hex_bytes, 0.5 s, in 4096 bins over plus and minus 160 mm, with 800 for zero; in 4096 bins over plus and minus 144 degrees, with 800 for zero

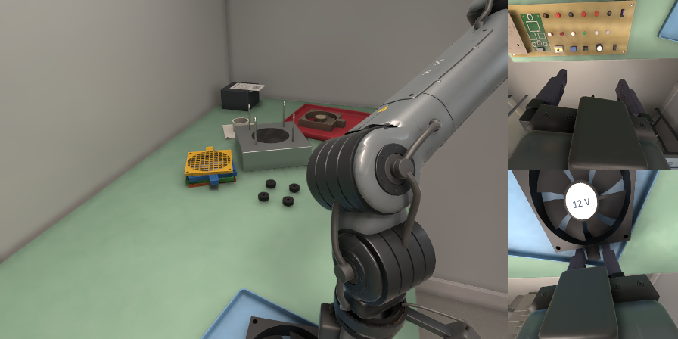R 111 426 218, 0 100 0, 20 0 98, 34. L 2 185 -192, 0 100 0, 53 0 85, 94. Base. Camera 453, -1 50 87, 100 2 0

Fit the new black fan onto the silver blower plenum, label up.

7FF80079A800800800FFF800800800800800800000800800800
